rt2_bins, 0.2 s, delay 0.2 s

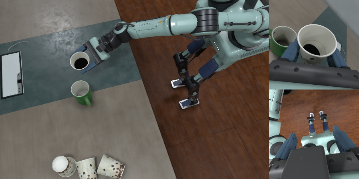R 297 10 1166, 0 0 -100, 0 -100 0, 94. L 709 100 916, 91 16 -39, 32 -85 41, 65. Camera 629 630 1662, -13 -42 -90, -96 28 1

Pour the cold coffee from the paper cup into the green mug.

0 128 128 128 128 128 128 0 128 127 128 128 128 128 81
